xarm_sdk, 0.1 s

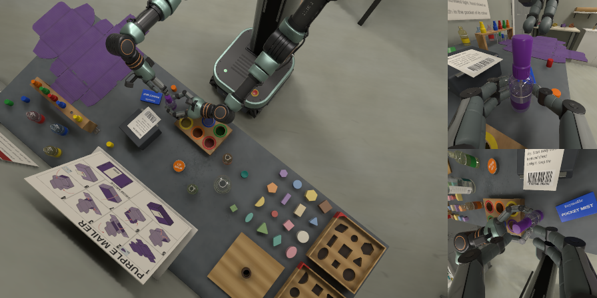R 623 -55 165, -1 50 -86, 0 -86 -50, 34, tips 0 -26 145, 12 25 146, -12 25 146. L 621 -23 67, 32 -88 -34, -94 -34 -1, 31, tips 0 22 144, 12 -26 147, -12 -26 147. Base. Camera 805 388 1303, -13 -10 -99, -63 78 0
right.set_servo_cartesian([622.5, -54.7, 165.3, -149.8, 0.3, 0.2])
right.set_gripper_position(230)
right.move_thumb(0.0, -26.1, 145.1)
right.move_index(11.5, 25.4, 146.2)
right.move_middle(-11.5, 24.9, 146.4)
left.set_servo_cartesian([620.5, -22.7, 66.6, -178.3, -70.2, -71.6])
left.set_gripper_position(206)
left.move_thumb(0.0, 21.9, 143.6)
left.move_index(11.5, -26.0, 147.1)
left.move_middle(-11.5, -25.6, 146.6)
base.move(0.0, 0.0, 0.0)

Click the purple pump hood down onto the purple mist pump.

right.set_servo_cartesian([622.4, -54.7, 165.4, -149.8, 0.3, 0.2])
right.set_gripper_position(233)
right.move_thumb(0.0, -26.9, 145.0)
right.move_index(11.5, 25.5, 146.1)
right.move_middle(-11.5, 25.5, 146.4)
left.set_servo_cartesian([620.5, -23.9, 63.9, -177.6, -69.5, -72.3])
left.set_gripper_position(105)
left.move_thumb(0.0, -6.4, 130.4)
left.move_index(11.5, 0.5, 136.7)
left.move_middle(-11.5, -1.1, 137.6)
